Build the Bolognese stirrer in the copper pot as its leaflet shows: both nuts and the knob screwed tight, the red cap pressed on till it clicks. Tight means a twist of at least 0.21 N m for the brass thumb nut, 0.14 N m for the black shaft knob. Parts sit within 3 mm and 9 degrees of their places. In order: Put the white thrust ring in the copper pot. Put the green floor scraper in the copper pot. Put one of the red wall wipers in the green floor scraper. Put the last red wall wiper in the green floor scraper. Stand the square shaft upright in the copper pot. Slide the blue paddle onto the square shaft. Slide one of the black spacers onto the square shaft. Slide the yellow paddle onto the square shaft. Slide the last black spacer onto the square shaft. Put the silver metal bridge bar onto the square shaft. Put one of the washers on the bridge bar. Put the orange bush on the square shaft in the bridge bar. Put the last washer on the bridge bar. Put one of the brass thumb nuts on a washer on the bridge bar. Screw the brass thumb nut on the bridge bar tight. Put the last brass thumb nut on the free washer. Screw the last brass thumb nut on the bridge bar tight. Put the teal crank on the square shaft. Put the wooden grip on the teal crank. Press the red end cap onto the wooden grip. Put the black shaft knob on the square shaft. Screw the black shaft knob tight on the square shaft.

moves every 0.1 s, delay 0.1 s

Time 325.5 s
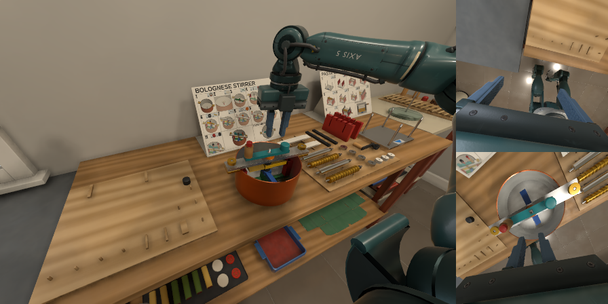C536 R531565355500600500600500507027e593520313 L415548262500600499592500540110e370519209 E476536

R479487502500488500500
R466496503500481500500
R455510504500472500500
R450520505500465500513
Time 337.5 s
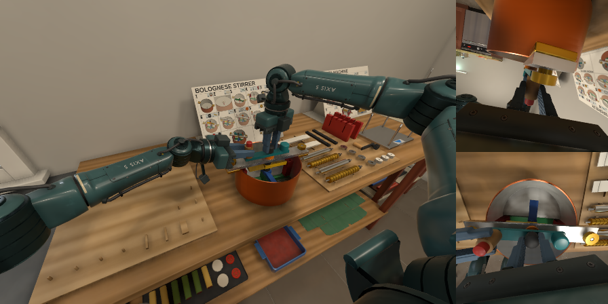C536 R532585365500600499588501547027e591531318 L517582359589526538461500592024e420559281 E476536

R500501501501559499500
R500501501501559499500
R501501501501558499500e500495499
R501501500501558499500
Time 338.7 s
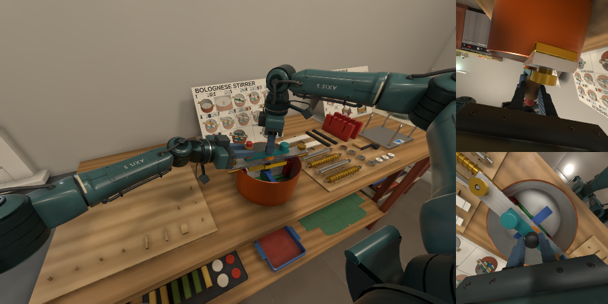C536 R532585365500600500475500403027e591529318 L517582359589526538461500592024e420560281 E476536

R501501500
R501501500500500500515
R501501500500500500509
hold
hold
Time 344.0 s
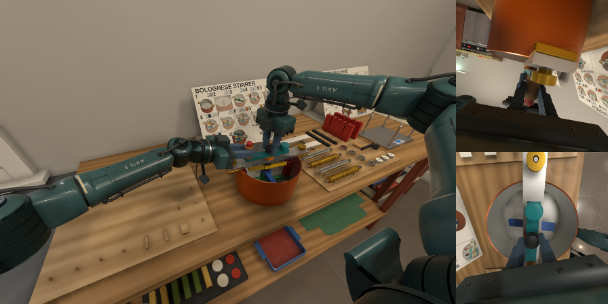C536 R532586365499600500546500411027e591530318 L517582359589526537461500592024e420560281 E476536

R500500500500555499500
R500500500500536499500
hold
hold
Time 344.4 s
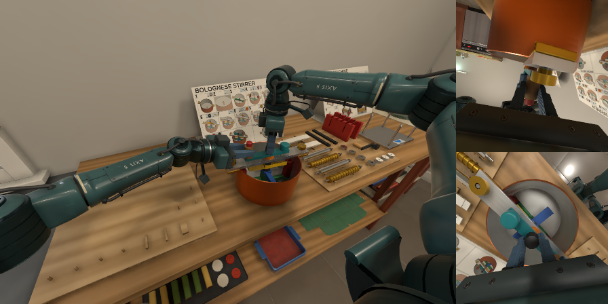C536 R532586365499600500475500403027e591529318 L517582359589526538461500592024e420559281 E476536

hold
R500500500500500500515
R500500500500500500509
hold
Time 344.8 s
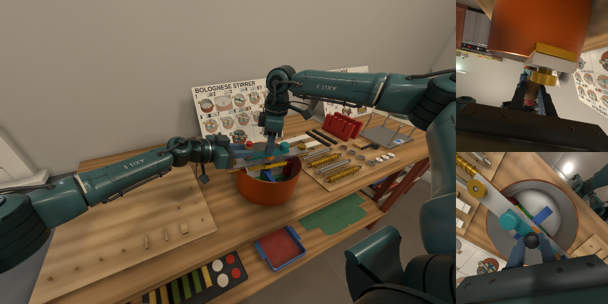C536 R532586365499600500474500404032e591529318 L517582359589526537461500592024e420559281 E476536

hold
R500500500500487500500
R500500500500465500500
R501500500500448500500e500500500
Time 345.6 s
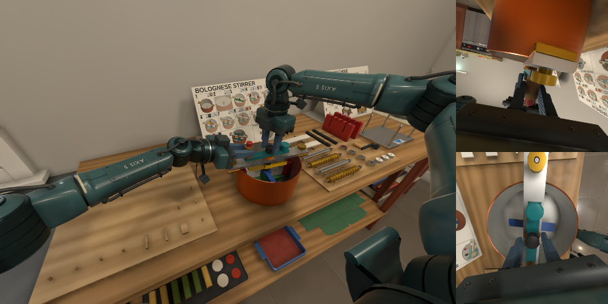C536 R532586365500600500564500424036e591530318 L517582359589526537461500592024e420559281 E476536

R500500500499441500500
R500500500499441501500
R500500500500441501500
R500500500500441501500e500499500
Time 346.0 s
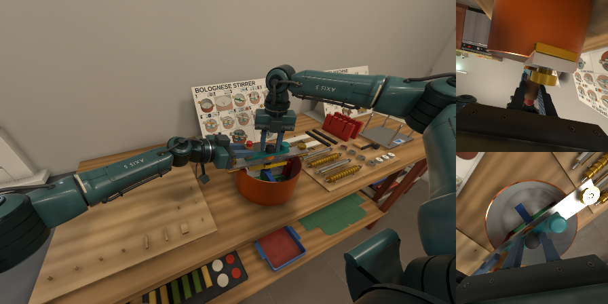C536 R532586365500600499600500499036e591531318 L517582359589526537461500592024e420559281 E476536

R500500500500441500500
R500500500500441500500
R500501500499441500500
R500500500499441501500
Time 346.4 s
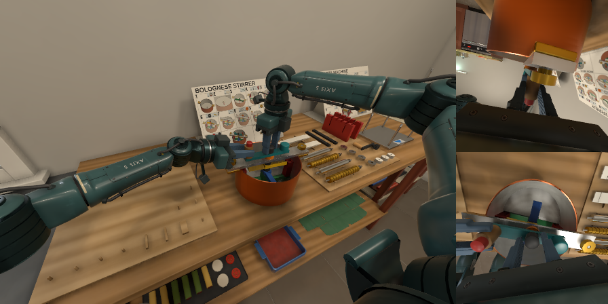C536 R532586365500600500566500575036e591531318 L517582359589526538461500592024e420559281 E476536

R500499500500441501500e500500500
R500500500500441500500
R500500500500441500500
R500500500499441500500
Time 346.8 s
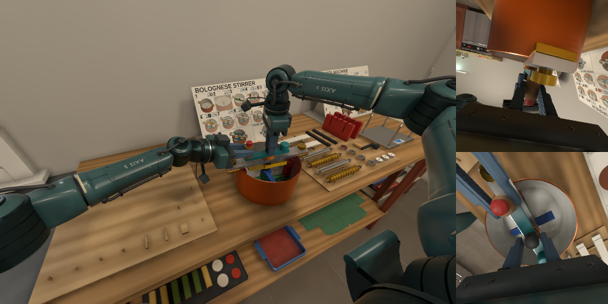C536 R532585365500600500487500599036e591532318 L517582359589526537461500592024e420559281 E476536

R501500500499441500500
R500500500499441501500e500499500
R500501500499441501500
R500500500500454500481
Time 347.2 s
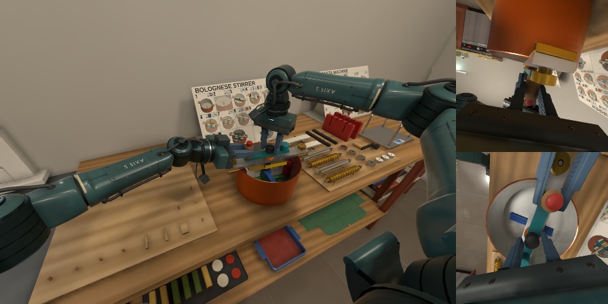C536 R532586365500600500416500555036e591533318 L517582359589526537461500592024e420559281 E476536

R500500500500477500500
hold
hold
R500500500500513500500
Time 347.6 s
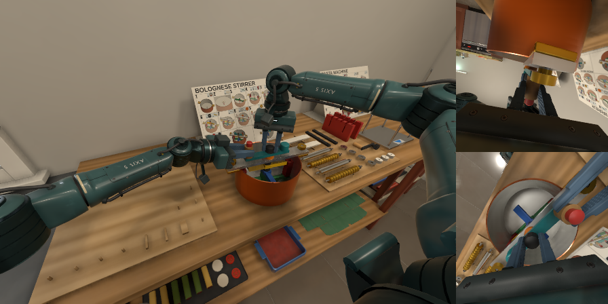C536 R532586365500600500404500527027e591533318 L517582359589526538461500592024e420560281 E476536

R500500500500535500500
R500500500501552500500
R500500500501559499500e499496500
R500500501500559499500
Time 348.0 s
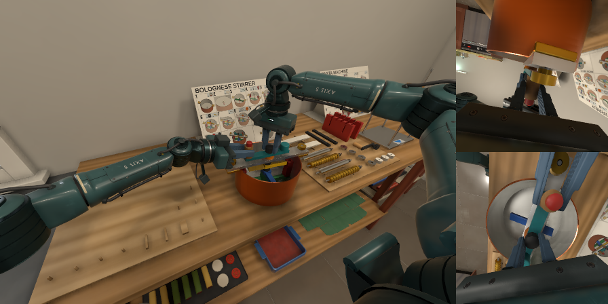C536 R532586365500600500431500572027e591533318 L517582359589526538461500592024e420560281 E476536

R500500501500559500500
R500500500501559500500
R500500500501559499500e501498499
R500500500501559499500
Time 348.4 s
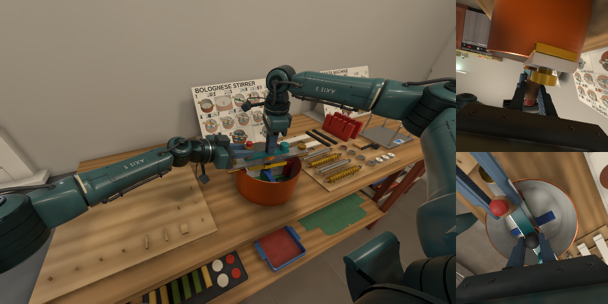C536 R532586365500600499510501600027e591533318 L517582359589526538461500592024e420560281 E476536

R500500501501559499500
R501500500501559499500e500496499
R501500500501560499500
R501500500501559499500
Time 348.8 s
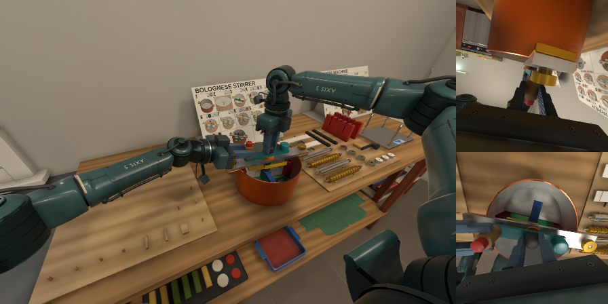C536 R532586365499600499581501558027e591531318 L517582359589525538461500592024e420559281 E476536

R501500501501559499500
R501500501500559498500e499497500
R501500500500559498500
R501500500500559498500
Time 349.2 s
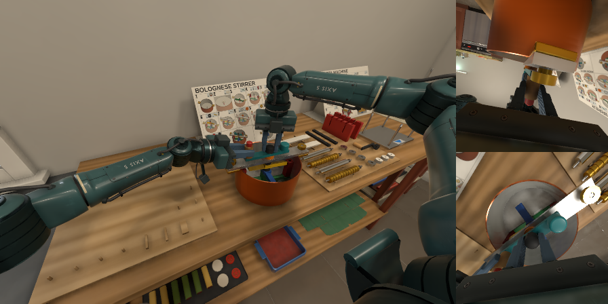C536 R532586365499600499597501476027e591531318 L517582359589526538461500592024e420559281 E476536

R501500500500559499500e498494500
R501500500500560499500
R500500500500560498500
R500500500500559498500
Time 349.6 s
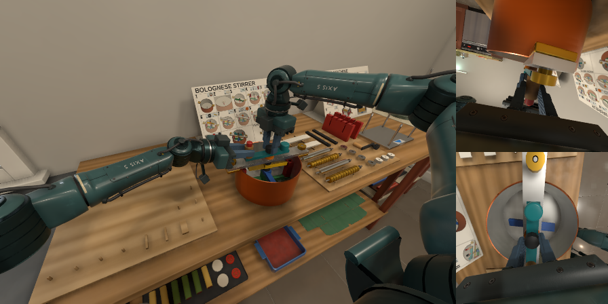C536 R532586365499600500545500411027e591529318 L517582359589525537461500592024e420559281 E476536

R500500500500559499500
R500500500500546500500
R500500500500523500500
R500500500500507500500
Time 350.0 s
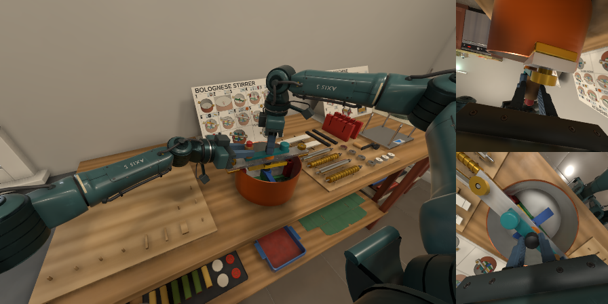C536 R532586365500600500475500403027e591529318 L517582359589526538461500592024e420559281 E476536

hold
hold
R500500500500500500515
R500500500500500500509
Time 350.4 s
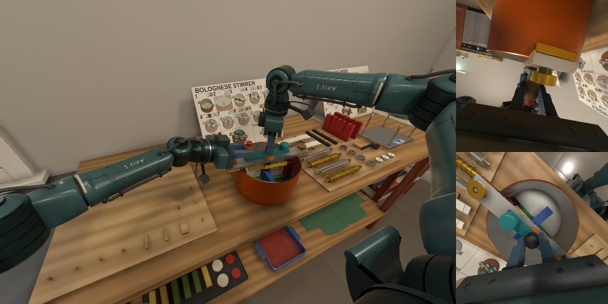C536 R532586365500600500473500404027e591529318 L517582359589526538461500592024e420559281 E476536

hold
hold
R500500499500487500500
R500500499500464500500e500499500
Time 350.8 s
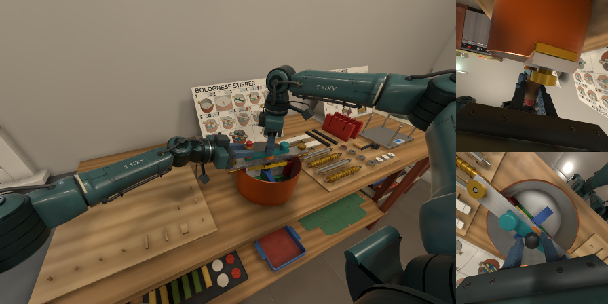C536 R532586365500600500474500403036e591529318 L517582359589526537461500592024e420559281 E476536

R500500500500447500500
R500500500500442500500
R500500500499441500500
R500500500499441500500e500501500
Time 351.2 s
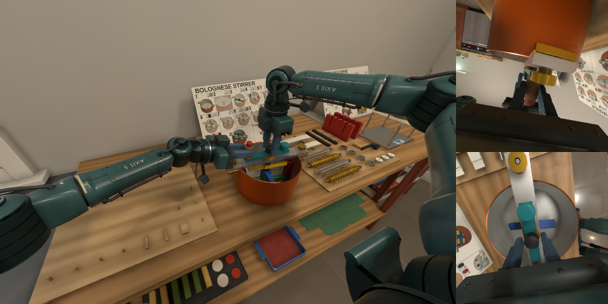C536 R532586365500600500546500411036e591530318 L517582359589526538461500592024e420560281 E476536

R500500500500441501500
R500500500500441501500
R500500500499441500500
R500500500499441500500e500500500
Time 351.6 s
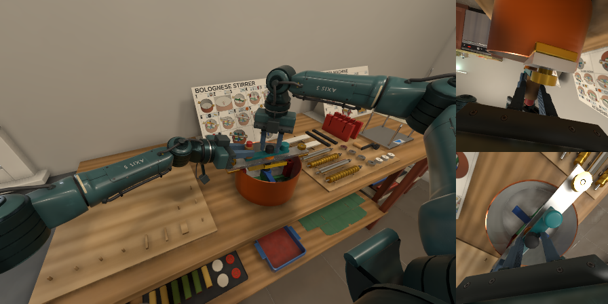C536 R532586365500600500597500477036e591531318 L517582359589526537461500592024e420560281 E476536

R500500500500441500500
R500500500500441501500
R500501500500441501500
R500500501500441500500e500500500
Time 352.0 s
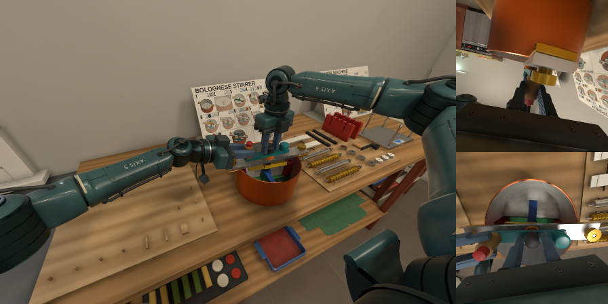C536 R532586365500600500581500559036e591532318 L517582359589526538461500592024e420560281 E476536

R500500500499441500500
R500500500499441500500
R500500500499441501500
R500500500500441501500e500500500
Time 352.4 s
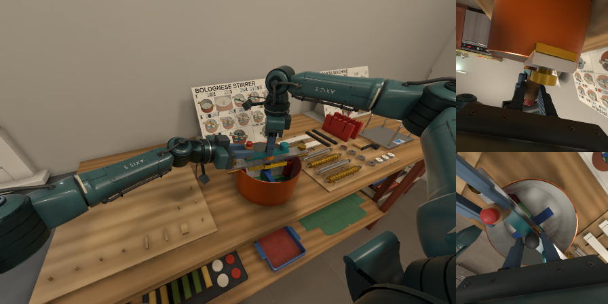C536 R532586365500600500509500600036e591532318 L517582359589526538461500592024e420560281 E476536

R500500500500441500500
R500500500500441500500
R500500500499441500500
R500500500499442500500
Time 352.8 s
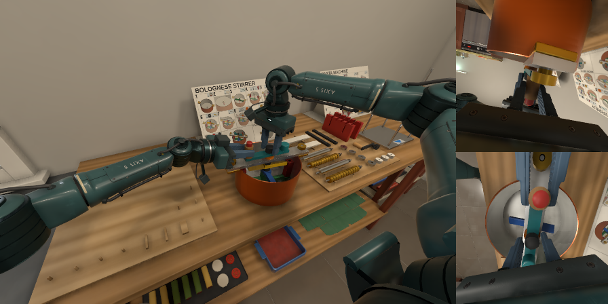C536 R532586365500600500438500579036e591533318 L517582359589526537461500592024e420560281 E476536

R500500500499454500482e501499499
R500500500500476500500
hold
hold
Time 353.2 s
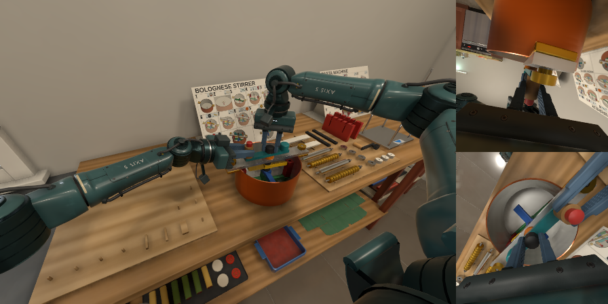C536 R532586365500600500404500527027e591533318 L517582359589526537461500592024e420560281 E476536

hold
hold
R500500500500513500500
R500501500500536500500
R500501500500552500500
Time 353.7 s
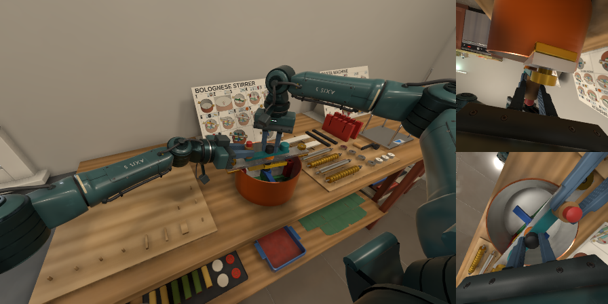C536 R532586365500600500408500540027e591533318 L517582359589526538461500592024e420560281 E476536

R500501500500558500500
R500501500501559500500e500495499
R500501500501559500500
R500501500501559500500
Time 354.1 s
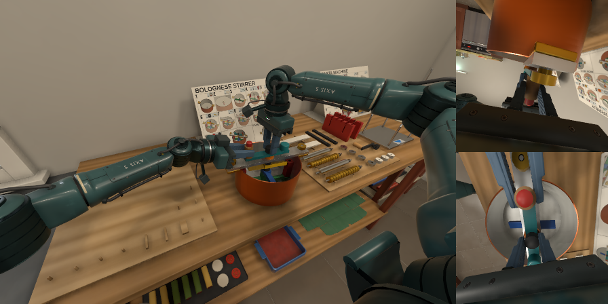C536 R532586365500600500458500591027e591532318 L517582359589526538461500592024e420560281 E476536

R500501501501559500500
R500501501501559499500
R500501501501559499500
R501501501501559499500e500495499
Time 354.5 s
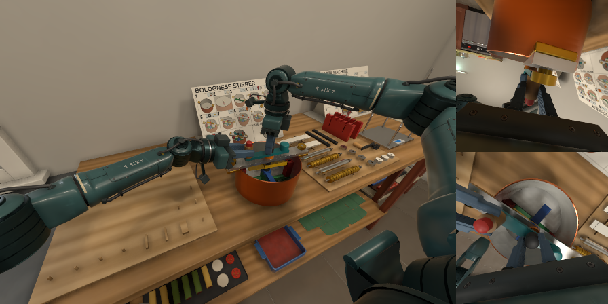C536 R532586365500600500550500586027e591532318 L517582359589526538461500592024e420559281 E476536

R501501500501559499500
R501501500501559499500
R501501500501559499500
R501501501500559499500
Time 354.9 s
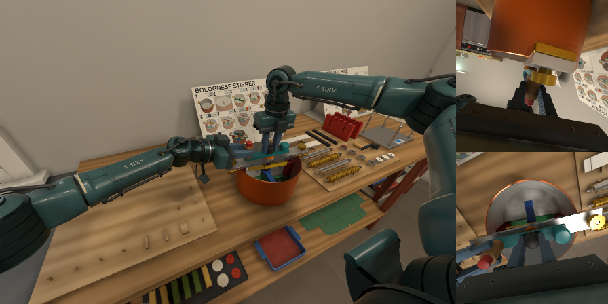C536 R532586365499600500598501519027e591531318 L517582359589526538461500592024e420559281 E476536

R501501500500559499500e499496500
R501501500500559498500
R501501500500559498500
R501501500500559499500
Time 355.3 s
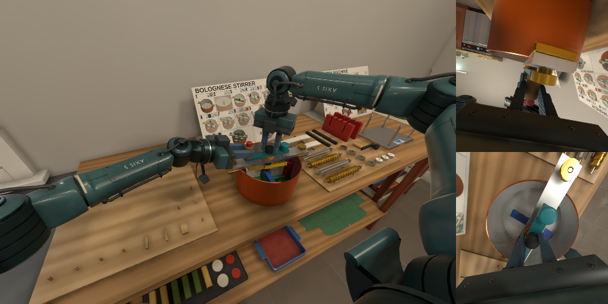C536 R532586365499600500578501438027e591530318 L517582359589526538461500592024e420560281 E476536

R500501500500559499500
R500501500500559499500e498495500
R500501500500559499500
R500501500500546499500
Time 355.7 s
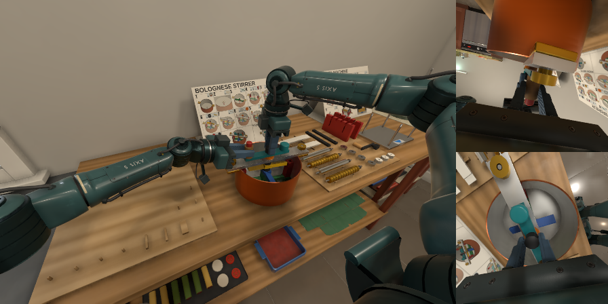C536 R532586365500600501504501400027e591529318 L517582359589526538461500592024e420559281 E476536

R500501500499523500500
R500501500499507500500
hold
hold
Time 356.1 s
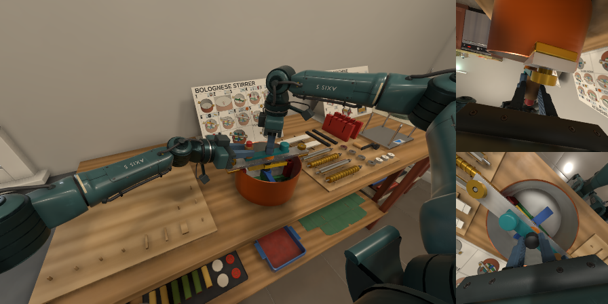C536 R532586365500600500473500404027e591529318 L517582359589526538461500592024e420559281 E476536

R500501500500499500514
R500501500500499500509
hold
hold
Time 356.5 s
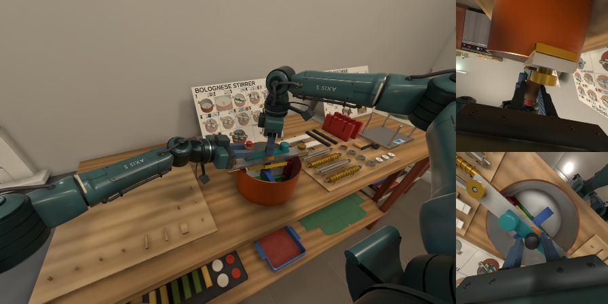C536 R532586365500600500473500404036e591529318 L517582359589526537461500592024e420559281 E476536

R500499500500487500500
R500499500500465500500
R500500500499448500500
R500500500499442500500e500500500
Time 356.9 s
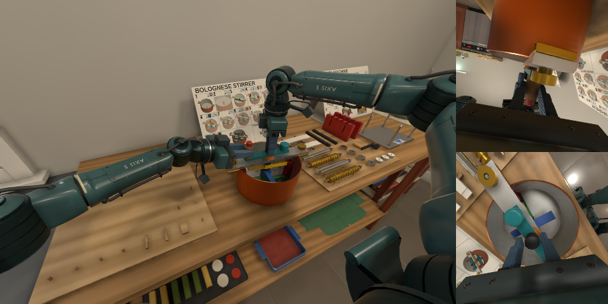C536 R532586365500600500506500400036e591529318 L517582359589526537461500592024e420559281 E476536

R500500500500441501500
R500500500500441501500
R500501500500441500500
R500500500500441500500e500500500
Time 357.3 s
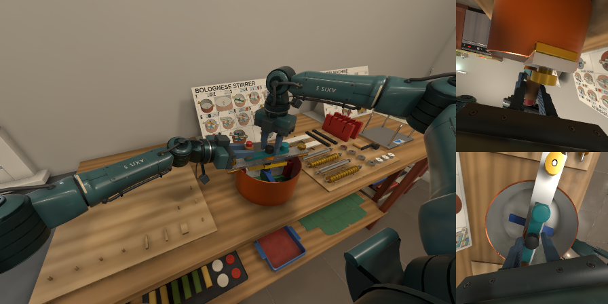C536 R532586365500600500579500439036e591530318 L517582359589526538461500592024e420560281 E476536

R500500500499441500500
R500499500499441500500
R500500500500441501500
R500500500500441501500
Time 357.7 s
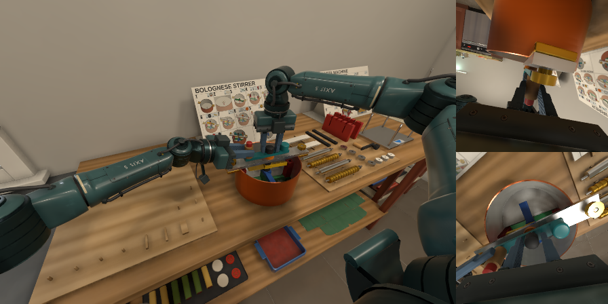C536 R532586365500600500598500520036e591531318 L517582359589526538461500592024e420560281 E476536

R500500500500441500500e500500500
R500500500499441500500
R500500500499441501500
R500500500499441501500
